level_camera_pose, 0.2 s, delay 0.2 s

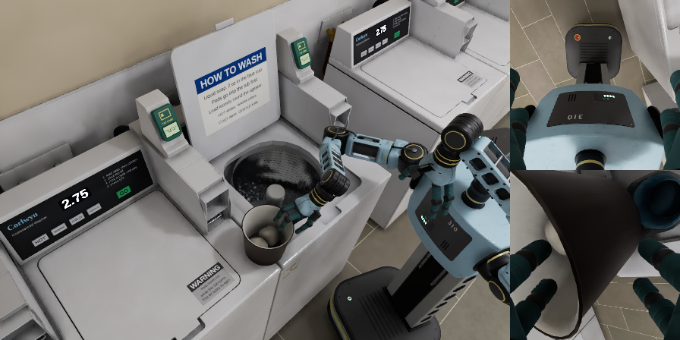R 182 1118 710, -56 81 -19, 77 59 26, 66, tips 18 -41 131, 19 41 131, -19 41 131, -19 -41 131. L 490 810 624, 0 100 0, -36 0 93, 112, tips 19 66 131, 19 -66 131, -19 -66 131, -19 66 131. Camera 2127, 5 77 64, 100 -7 0
R546780427444581481577559526066t500500500i500500500m500500500r500500500 L622703406500600500464500593112t500500500i500500500m500500500r500500500

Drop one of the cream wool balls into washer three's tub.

R545779427444581481577559526066i500501500m500501499 L622701406500600500464500593112
